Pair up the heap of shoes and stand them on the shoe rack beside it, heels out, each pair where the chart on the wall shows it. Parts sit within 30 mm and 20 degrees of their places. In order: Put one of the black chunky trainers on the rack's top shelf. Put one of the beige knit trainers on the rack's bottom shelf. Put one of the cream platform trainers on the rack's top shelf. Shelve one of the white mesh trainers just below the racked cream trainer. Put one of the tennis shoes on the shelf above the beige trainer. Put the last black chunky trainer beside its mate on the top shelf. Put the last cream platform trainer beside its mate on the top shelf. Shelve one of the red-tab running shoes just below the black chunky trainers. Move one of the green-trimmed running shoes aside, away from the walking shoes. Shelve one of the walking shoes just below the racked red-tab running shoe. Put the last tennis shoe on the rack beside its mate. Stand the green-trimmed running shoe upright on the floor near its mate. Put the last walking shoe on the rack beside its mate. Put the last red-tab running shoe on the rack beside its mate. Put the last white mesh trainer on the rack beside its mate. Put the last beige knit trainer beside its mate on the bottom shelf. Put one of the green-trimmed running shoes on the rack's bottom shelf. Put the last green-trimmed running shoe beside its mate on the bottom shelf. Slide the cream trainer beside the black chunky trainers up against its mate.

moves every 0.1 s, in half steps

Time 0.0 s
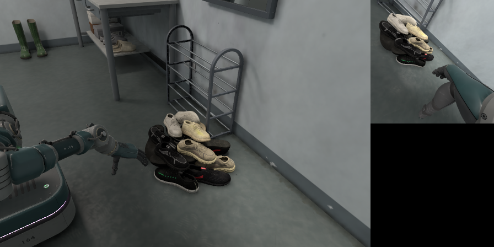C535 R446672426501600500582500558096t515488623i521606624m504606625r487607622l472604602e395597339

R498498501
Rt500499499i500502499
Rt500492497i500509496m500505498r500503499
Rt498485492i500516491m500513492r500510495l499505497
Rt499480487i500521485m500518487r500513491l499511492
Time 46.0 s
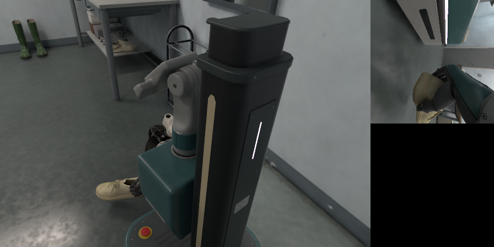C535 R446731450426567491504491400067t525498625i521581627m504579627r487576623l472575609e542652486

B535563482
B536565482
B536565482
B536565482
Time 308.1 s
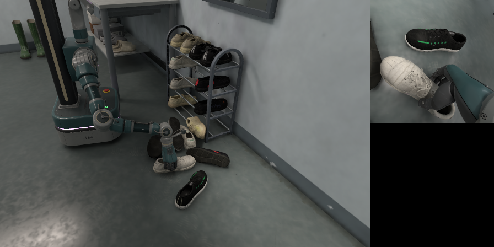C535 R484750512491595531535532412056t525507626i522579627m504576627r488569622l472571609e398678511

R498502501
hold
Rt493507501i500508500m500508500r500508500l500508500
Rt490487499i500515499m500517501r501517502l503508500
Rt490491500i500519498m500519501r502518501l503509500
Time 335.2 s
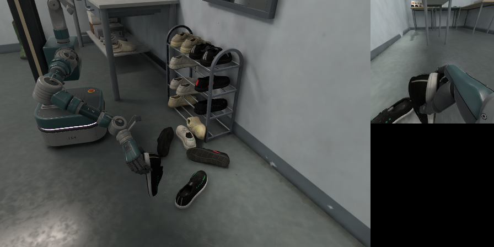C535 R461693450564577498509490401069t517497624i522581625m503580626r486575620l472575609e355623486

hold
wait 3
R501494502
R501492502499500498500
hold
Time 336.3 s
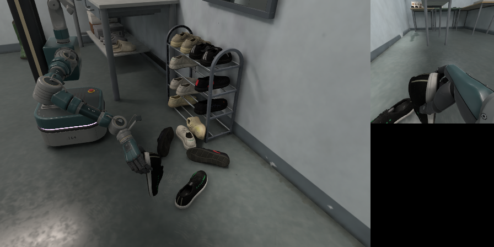C535 R462693450564577497509489401069t517497624i522581625m503580626r486575620l472575609e355623486

R500494500
hold
R499494498
R497494500
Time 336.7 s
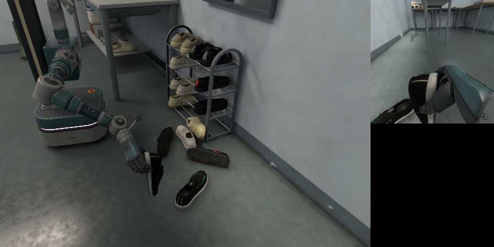C535 R462692450564577498509489401069t517497624i522581625m503580626r486575620l472575609e355623486

R497492500
hold
R499494498497500500500
hold
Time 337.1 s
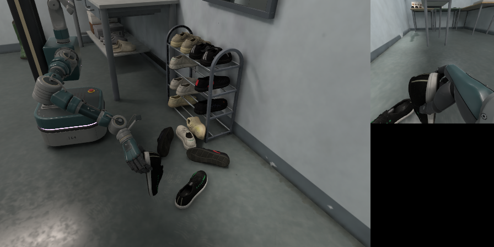C535 R461692450564577497509489401069t517497624i522581625m503580626r486575620l472575609e355623486

R499496498
R499494498
R496494498
R496494498e465578495
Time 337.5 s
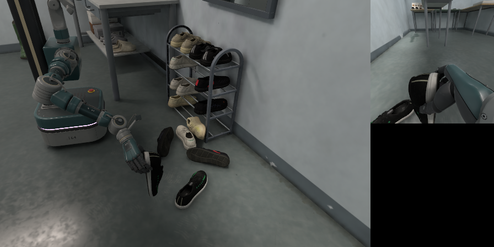C535 R461691449564577497509488401069t517497624i522581625m503580626r486575620l472575609e355623486

Re437694508
R501490502e441704517
Re457712527
R521546542510496502500e480736539
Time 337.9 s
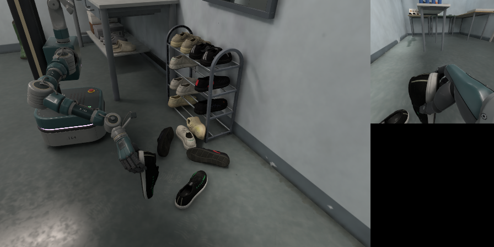C535 R456684441564576490504483401069t517497624i522581625m503580626r486575620l472575609e346629485

Re502742550
R549570576e522746565
R558604584e545772597
R559632586516484495500e553774622
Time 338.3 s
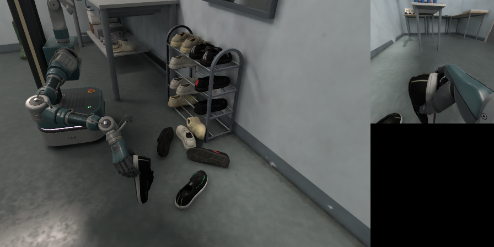C535 R451689438563577489501484401069t517497624i522581625m503580626r486575620l472575609e340649488

R533634582518482475500e516740621
R497618569521482452500e465678603
R448580532519490441500e421600574
R408538482515498439500e407546550
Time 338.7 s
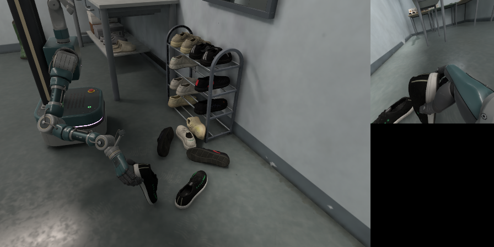C535 R449710448581559503507495400069t517497624i522581625m503580626r486575620l472575609e333682505

R407542475515498442500
R418558479514498445500
R431568481513500449500
R443572484512500452500
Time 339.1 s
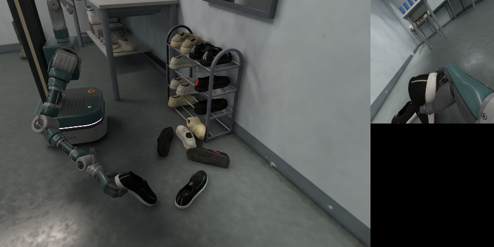C535 R433721444597523507507502400069t516497624i522581625m503580626r486575620l472575609e323688513

R457568488510500458500
R466562489508500465500
R470560491509500472500
R472558491507500484500
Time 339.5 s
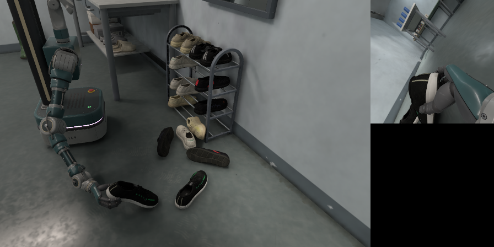C535 R424734441600496507507507400068t517497624i522581625m503580626r486575620l472575609e332691514

R479556494505498509500
R485558497502494532500
R489552496501492546500
R493546495499492550500
